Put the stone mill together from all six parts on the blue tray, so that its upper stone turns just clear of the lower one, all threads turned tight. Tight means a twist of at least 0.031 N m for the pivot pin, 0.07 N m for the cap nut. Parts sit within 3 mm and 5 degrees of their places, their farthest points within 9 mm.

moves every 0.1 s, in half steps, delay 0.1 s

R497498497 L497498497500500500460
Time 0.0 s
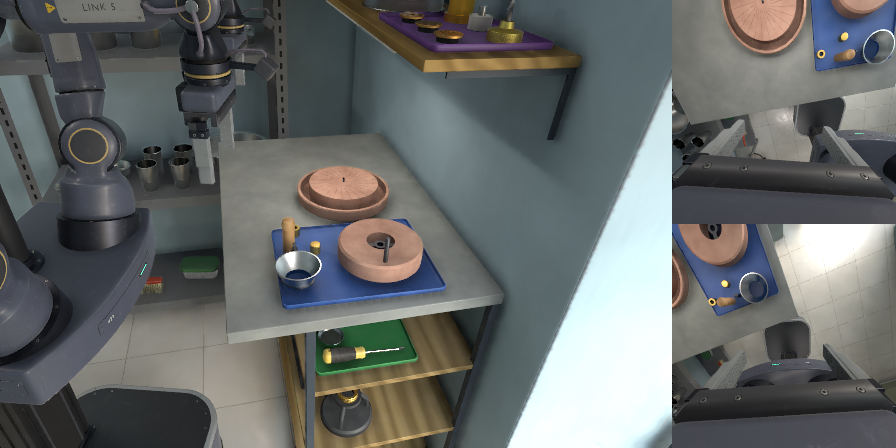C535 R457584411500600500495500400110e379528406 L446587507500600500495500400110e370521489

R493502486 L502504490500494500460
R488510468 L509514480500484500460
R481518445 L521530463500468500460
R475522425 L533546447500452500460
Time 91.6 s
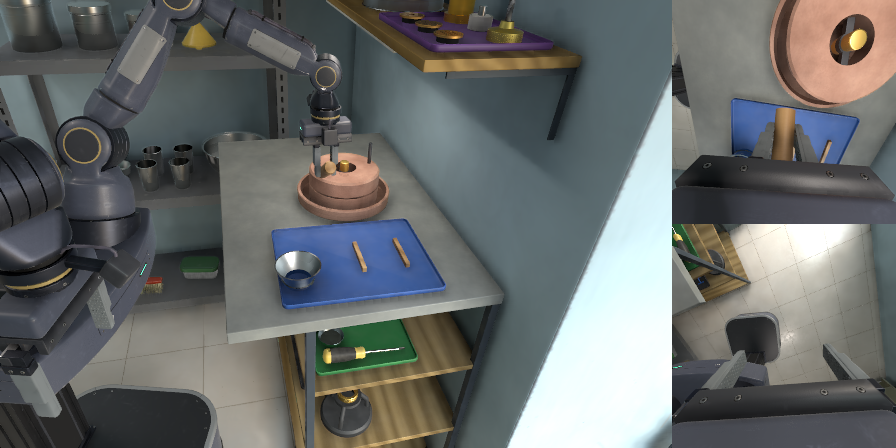C535 R432610333500600500495500400110e372517371 L500627490503599490595500531026e427536492

L552472570454462479500
L554472575454462475500
L555472571458462472500
L556470576459462468500
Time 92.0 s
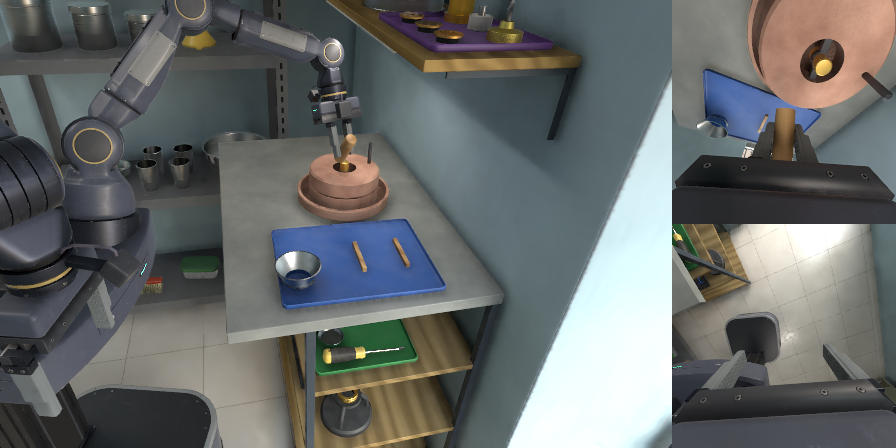C535 R432610333500600500495500400110e372517371 L512621505525589462583500555026e426543505

L556470574462464467500
L556472576466464465500
L552478570469466466500
L542488558476472470500
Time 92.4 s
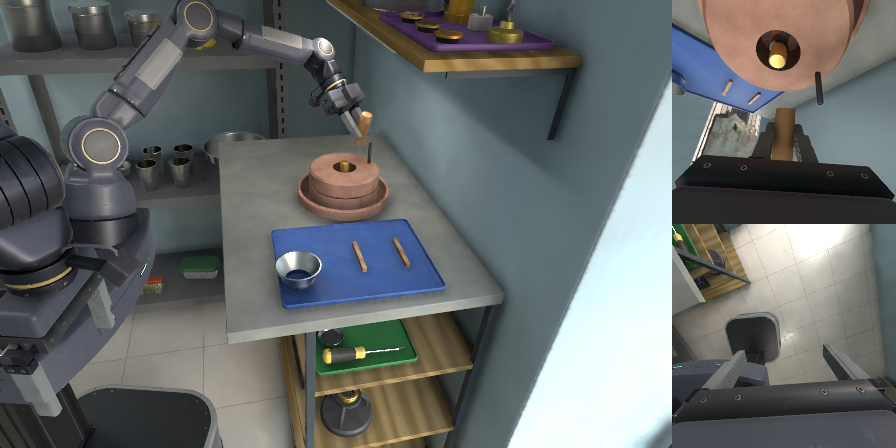C535 R432610334500600500495500400110e372517371 L524616522556567452566500575026e424551516

L530498545482478477500
L518508528490486484500
L508512512495492491500
L502508501
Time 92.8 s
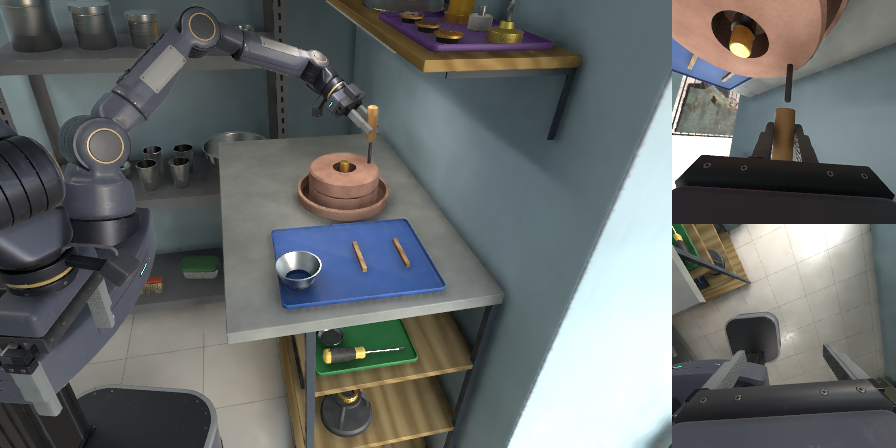C535 R432610334500600500495500400110e372517371 L530616530571552453555500584026e423558523

hold
hold
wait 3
L498496495
hold
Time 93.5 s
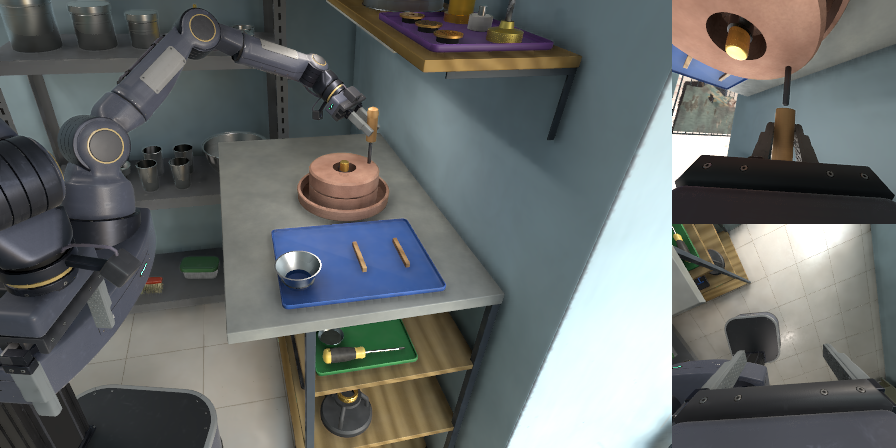C535 R432610334500600500495500400110e372517371 L530617530572552454554500584026e422559524

hold
hold
L497506497
L497514497
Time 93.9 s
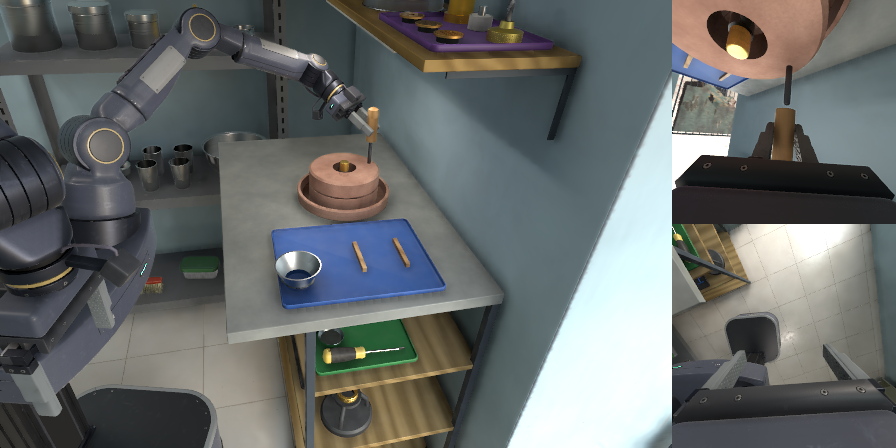C535 R432610334500600500495500400110e372517371 L530617530572552454554500584026e422559524

L498518499
L498520499
L497526497
L497530497
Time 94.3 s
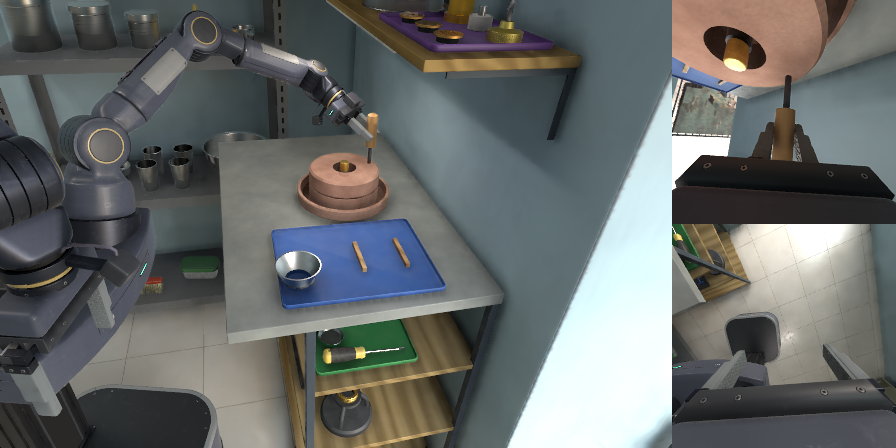C535 R432610334500600500495500400110e372517371 L530622530572552454554500584026e423561525

L497532497
L499532497
L499532497
L497528497
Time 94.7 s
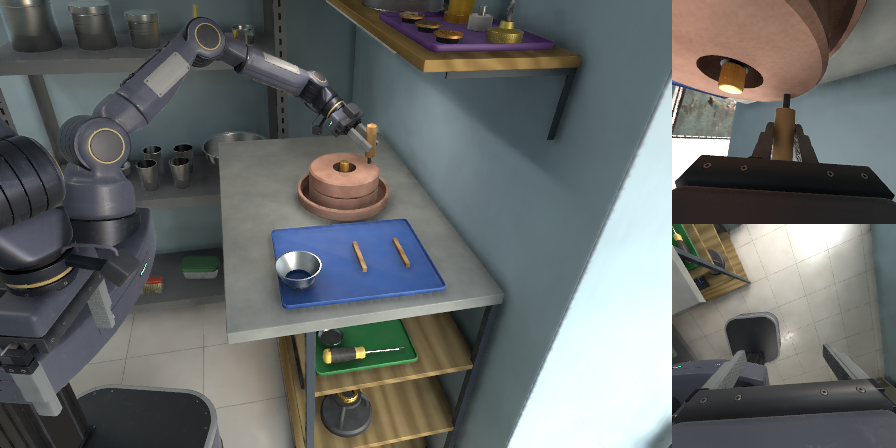C535 R432610334500600500495500400110e372517371 L530629530572552454554500584026e424564526

L497522497
L499514497
L499508497
hold
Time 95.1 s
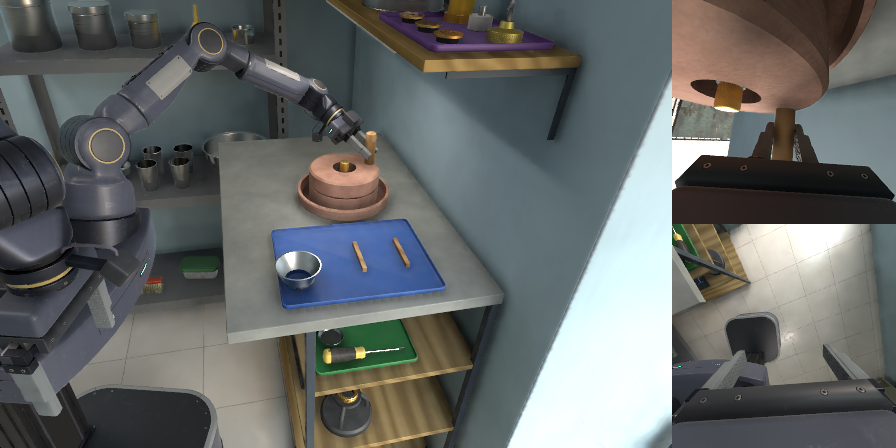C535 R432610334500600500495500400110e372517371 L530634530572552454554500584026e425567527

hold
L497498497500500500518
hold
hold
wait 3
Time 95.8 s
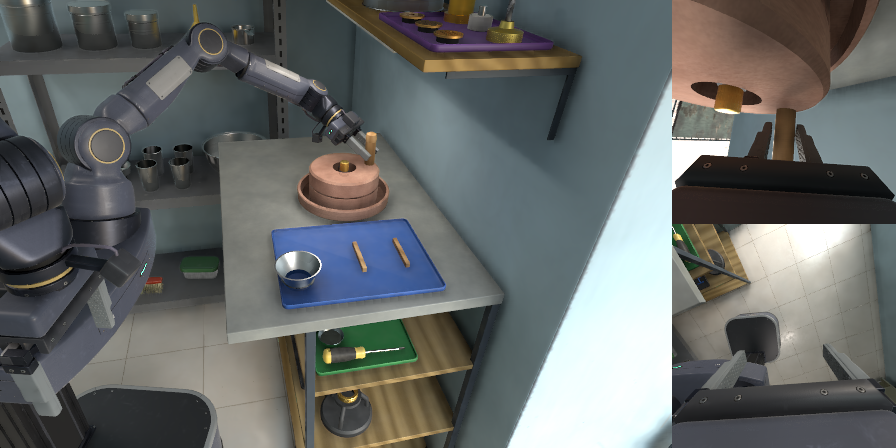C535 R432610333500600500495500400110e372517371 L530634530572552454554500584040e425567527

L497494501
L488480508
L476460513
L462440520
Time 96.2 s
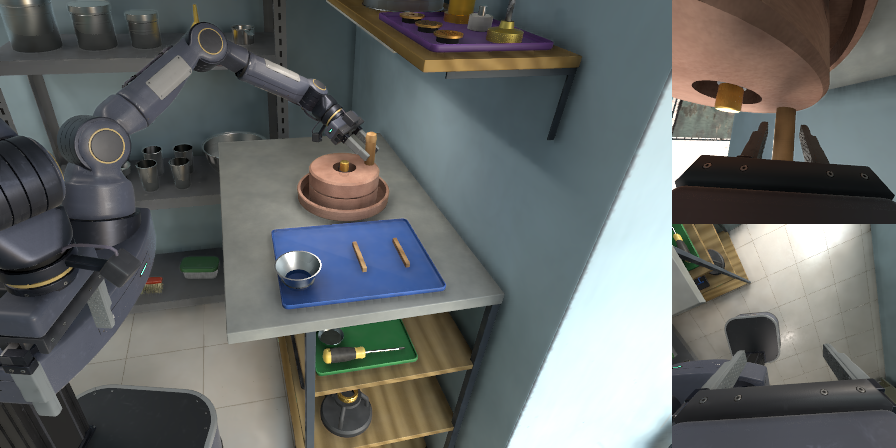C535 R432610334500600500495500400110e372517371 L530633530572552454554500584044e424567527

L454430523500502500500
L451436506503510503500
L455452477507520510500
L456472438514534517500
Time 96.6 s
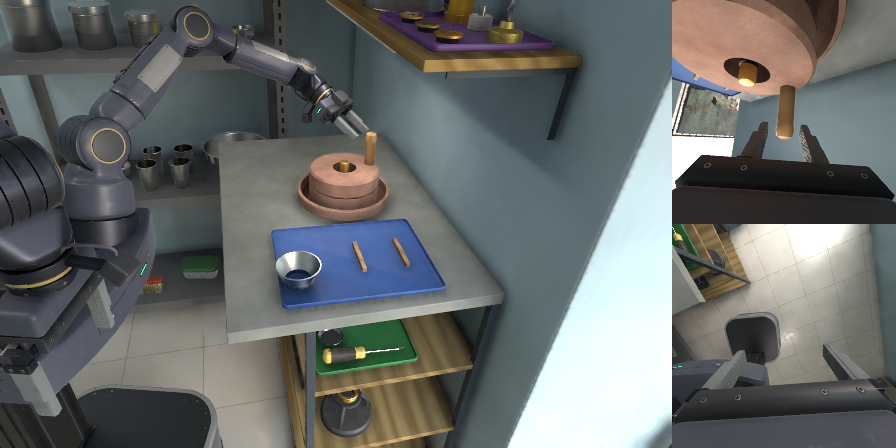C535 R432609334500600500495500400110e372517371 L521620534570553452556500583044e417558526

L452488403521548523500e508464468
L452500379527558523500
L453508371529562522500
L454514369533562519500
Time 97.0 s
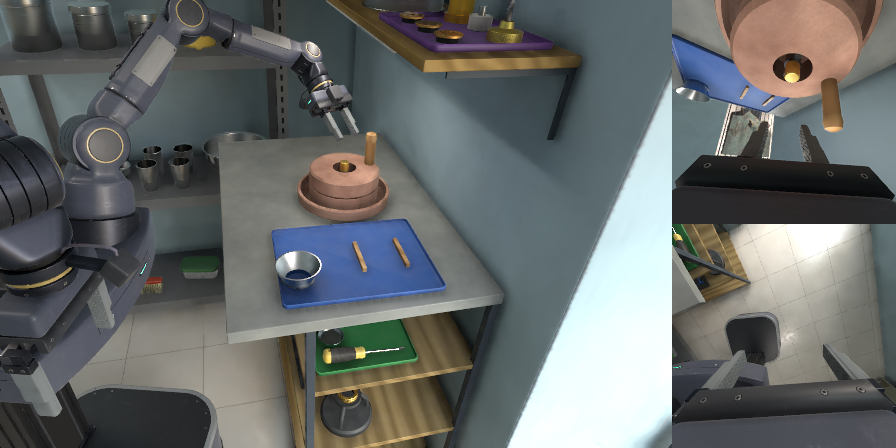C535 R432609333500600500495500400110e373517371 L512617516545568443579499561044e418550519

L451516370536562517540
L452518373536560512540
L457522377534558507540
L459526378534556502540
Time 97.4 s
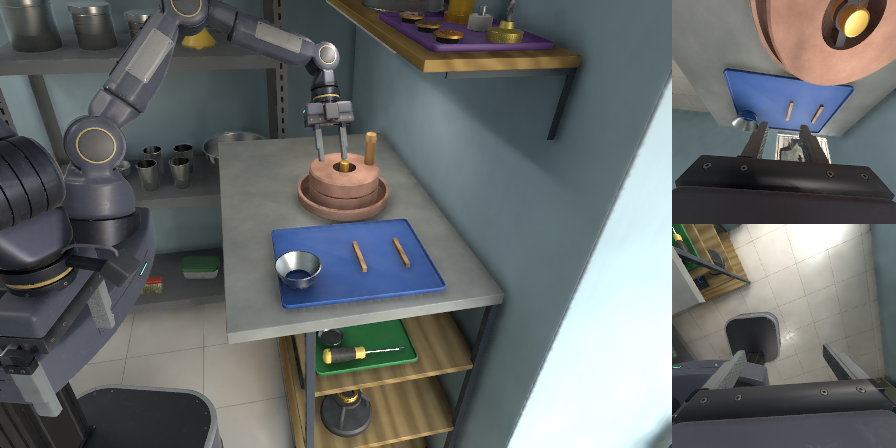C535 R432610333500600500495500400110e373517371 L502621490511586450598500521044e423543508

L462530380533552500540e521484448
L464532380532552497539e524488447
L464534380531552494500e527492440
L466536386528548491500e527494435
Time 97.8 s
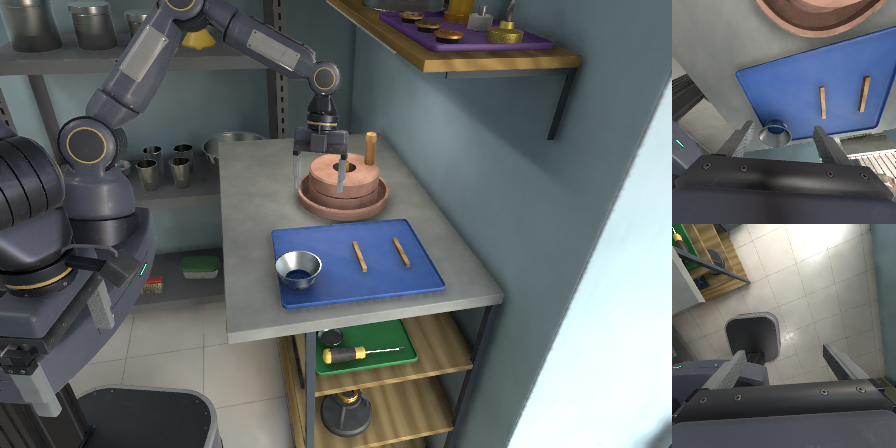C535 R432610333500600500495500400110e372517371 L494628464495596472598500481084e428539496

L468538391526546490500e529496432
L473540404523540488500e531502437
L481542426518532490500e527506444
L485548445512524492500e528512453
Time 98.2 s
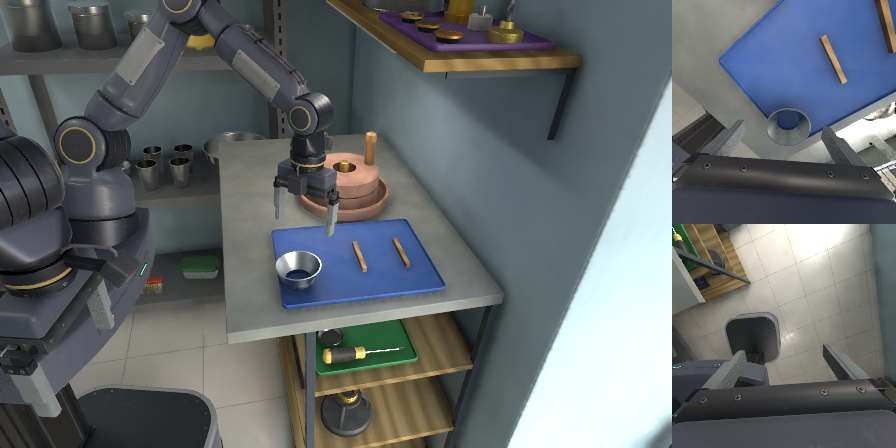C535 R432610333500600500495500400110e372517371 L488636442496600493587500450110e434538482

L490552460507516494500
L493546477504508495500
L495532491
L497516501
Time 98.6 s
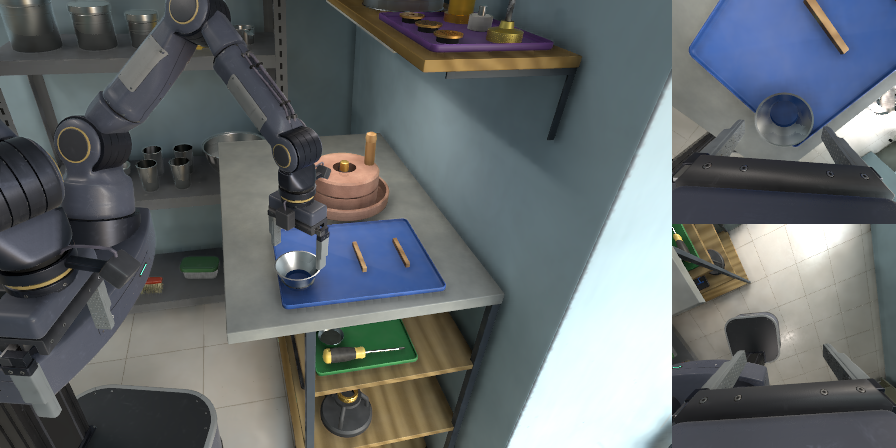C535 R432610333500600500495500400110e372517371 L486646432500600500579500439110e439541474

hold
hold
hold
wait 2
L499498502
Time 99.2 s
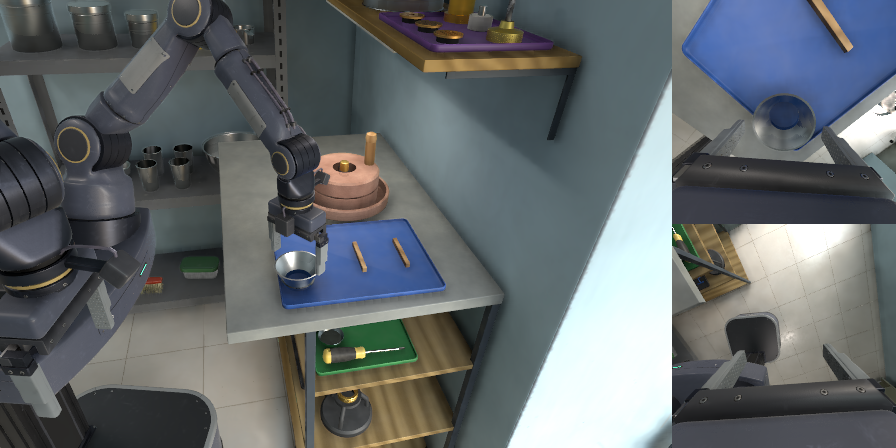C535 R432610333500600500495500400110e372517371 L486649433500600500579500439110e440541473

L498500504
hold
hold
hold
L499514502
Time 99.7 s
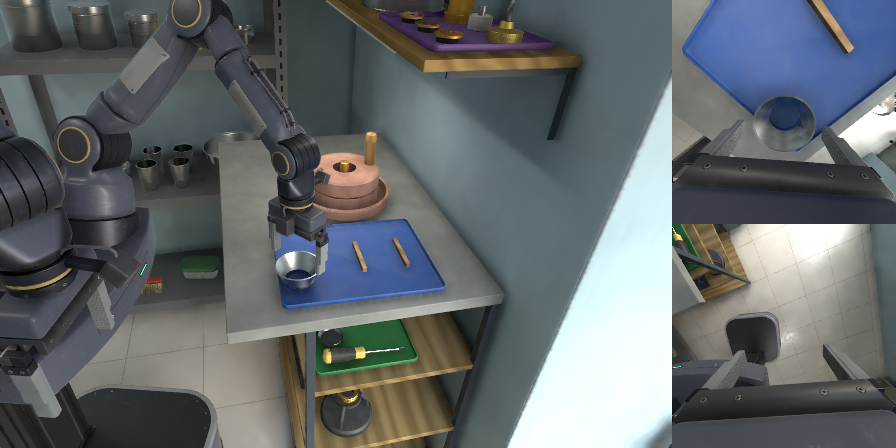C535 R432610333500600500495500400110e372517371 L486649433500600500579500439110e440542474

L499530502500502500500
L499536502
L497526501
L497514501
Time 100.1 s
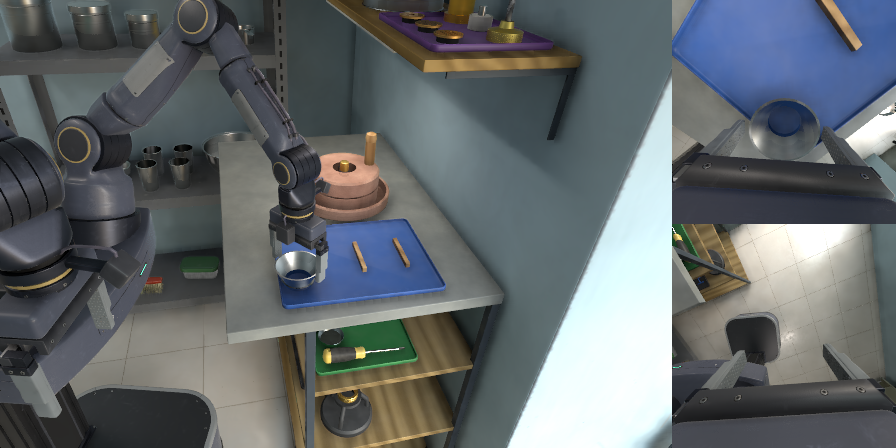C535 R432610333500600500495500400110e372517371 L486654433500600500579500438110e442544473

hold
L498500499
hold
hold
hold
L497498501500500500481
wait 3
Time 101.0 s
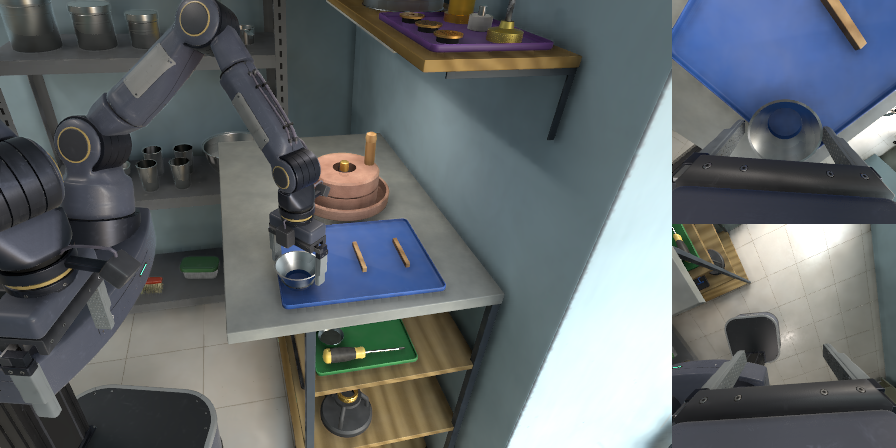C535 R432610333500600500495500400110e372517371 L486656433500600500579500438110e443545472

hold
hold
L500488500
L500470500
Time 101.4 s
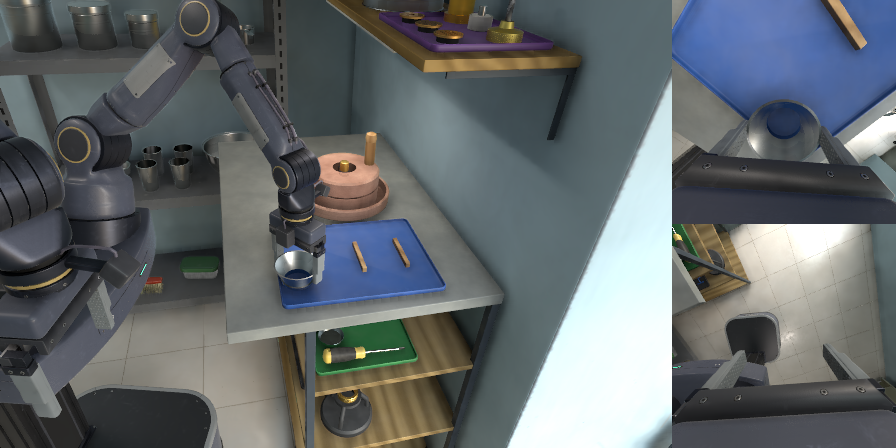C535 R432610333500600500495500400110e372517371 L486656433500600500579500438097e443545472

L502450510
L506436529
L513434554
L518440576
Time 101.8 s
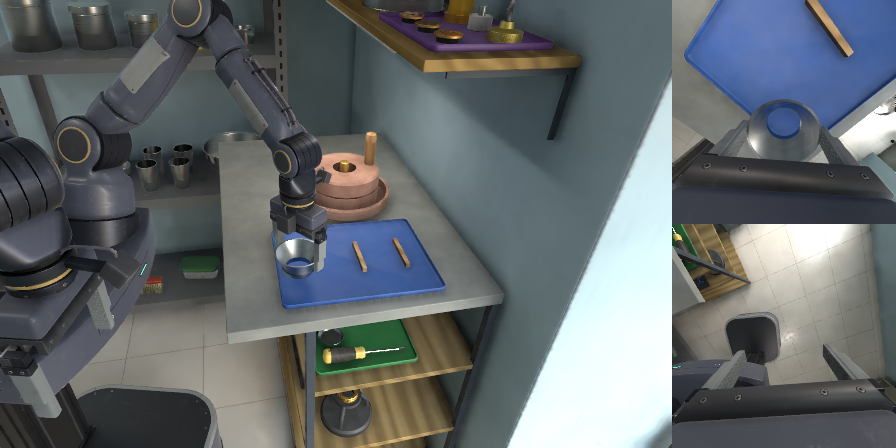C535 R432610333500600500495500400110e372517371 L487647436500600500579500438097e439541475

L523454594e473492554
L528462607
L530470617
L530474617
